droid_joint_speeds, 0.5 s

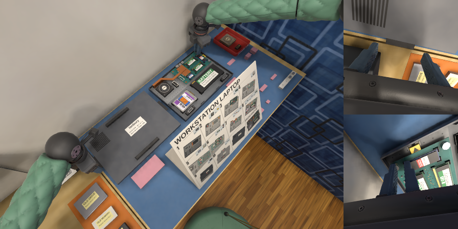R joints 83 61 -107 78 90 -65 122, 822 -594 44, 2 0 -100, -97 23 -2, 14. L joints 60 38 -76 104 66 -90 -27, 730 115 68, 0 0 -100, -100 0 0, 80. Torso joints 801. Base. Camera 401 -6 793, 31 -29 -90, -71 -70 -2

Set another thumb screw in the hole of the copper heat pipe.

[0.03, 0.08, 0.02, 0.09, -0.02, -0.05, 0.00, 0.83, 0.00, 0.00, 0.00, 0.00, 0.00, 0.00, 0.00, 0.27, 0.000, 0.000, 0.000, -0.002]
